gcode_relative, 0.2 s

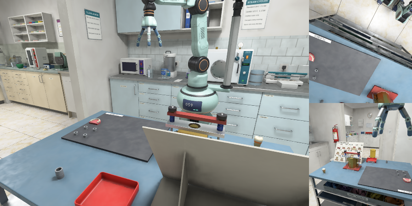R 324 -230 1291, 1 0 -100, 0 100 0, 142, tips 0 -82 147, 71 41 147, -71 41 147. Base. Camera 1204 284 1262, -83 -45 -32, -48 88 0

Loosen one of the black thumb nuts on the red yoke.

M100 (base) 49.7 -5.7 1.3
